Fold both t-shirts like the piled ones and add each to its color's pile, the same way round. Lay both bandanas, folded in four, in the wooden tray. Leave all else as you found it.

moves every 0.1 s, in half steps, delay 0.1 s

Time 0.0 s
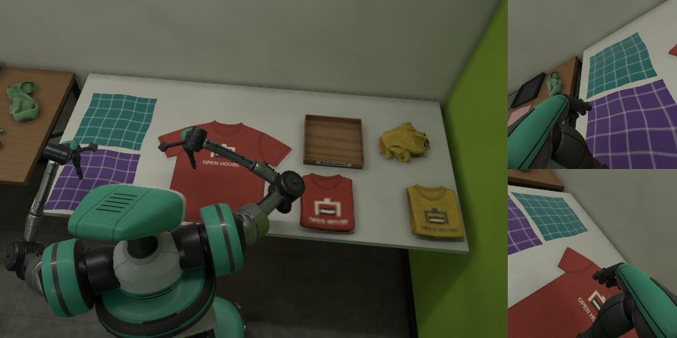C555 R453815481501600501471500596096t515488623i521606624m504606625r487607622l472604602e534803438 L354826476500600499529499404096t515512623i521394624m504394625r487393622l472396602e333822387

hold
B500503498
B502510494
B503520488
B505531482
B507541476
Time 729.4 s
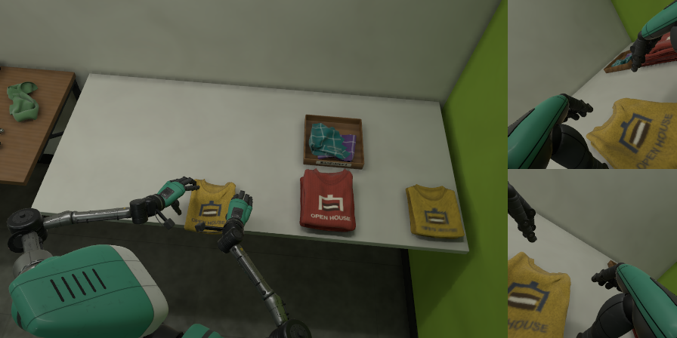C555 R491841436502590544521456588096t515491624i521601626m504602625r488603622l472601604e533818323 L450841448532590530448543426095t515509624i521398626m504398625r488397621l472398604e337806401

R477516470532500487500 L491516455529504484500
R479518468532500487500e489536457 L493518455529504484500
R479522468532502489500e485536456 L491520455529504482500
R479526470532502489500 L491526457529504482500
R479532470533502491500 L491532457528504480500
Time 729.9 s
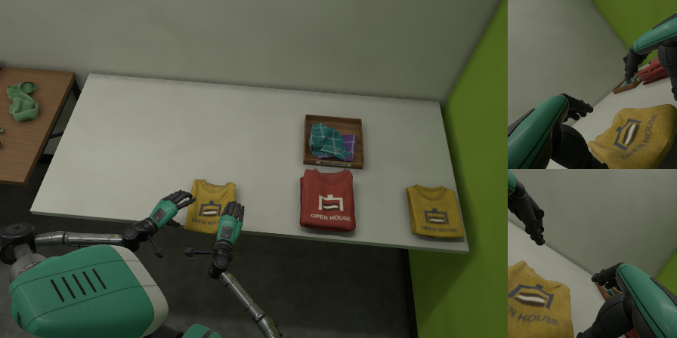C555 R486844429510574567515432572095t515491624i521600626m504603625r488603622l472602604e530827312 L448844436545574550454568443095t515509624i521399626m504398625r488397621l472398604e330813392

R479540470531502491500 L494540460527502480500
R482556481527502492500 L498556472521502485500e510538478
R484570499519500494500 L506570489516502488500
R491576524509500496500 L515576515
R496574542 L523574532
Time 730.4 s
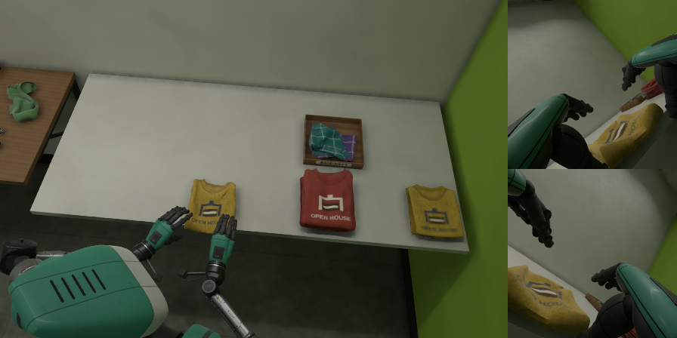C555 R480854424515554583510416553095t515491624i521600626m504603625r488603622l472602604e522837304 L447854428556554562463584460095t515509624i521399626m504398625r488397621l472398604e330822385

R501568543e471514539 L521568534
R503562532 L516562525
R503548516 L507550515
R501536504 L503536505
R500518500500500500500 L500518500
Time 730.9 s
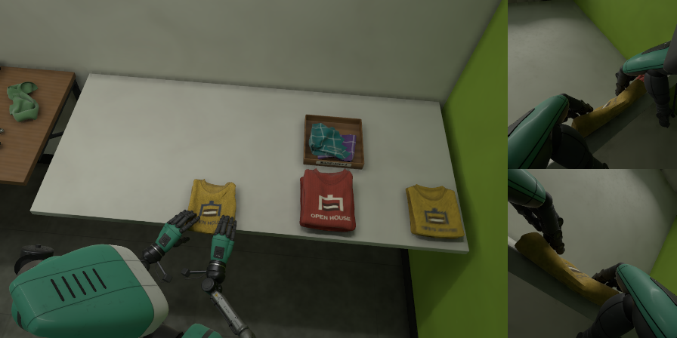C555 R480871432515553583509415552095t515491624i521600626m504603625r488603622l472602604e515841312 L452871435557553563464585461095t515509624i521399626m504398625r488397621l472398604e339830385

R500506500 L500506498
hold
hold
Ri500502499
Ri500503499
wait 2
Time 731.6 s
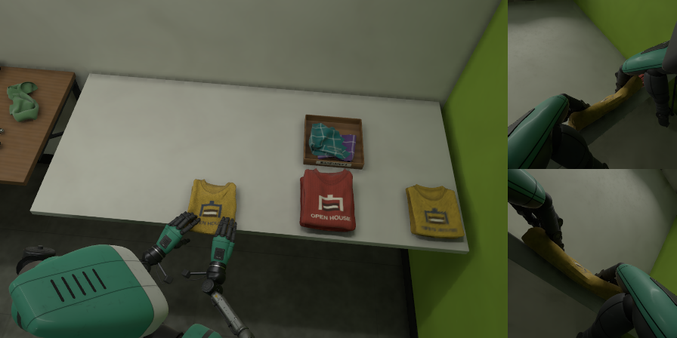C555 R480873432515553583509415552096t515491624i521601626m504603625r488603622l472602604e514841312 L452873435557553563464585461095t515509624i521399626m504398625r488397621l472398604e340831384

R500502500 L500502500
R500506500i500501500 L500504500
R500508500 L500508500
R500510500 L500510500
R500510500 L500512500
R500510498i500499500 L500510500
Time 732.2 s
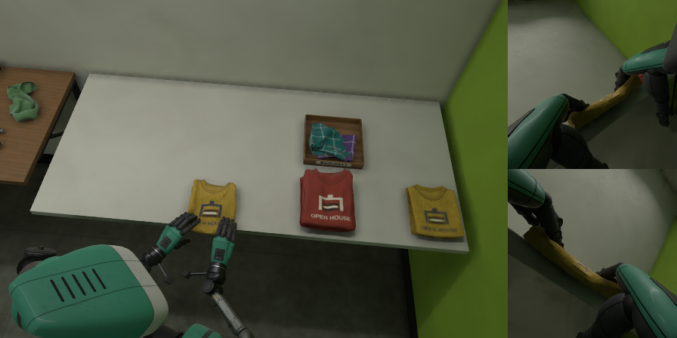C555 R480875432515553583509415552096t515491624i521603625m504603625r488603622l472602604e513841312 L452875435557553563464585461095t515509624i521399626m504398625r488397621l472398604e341832384

R500510500 L500508500
R500508500i500498501m500498501 L500508500
Ri500497501r500499500
Ri500496501m500496501 Lr500501501
Ri500495502r500498500 Lm500502500
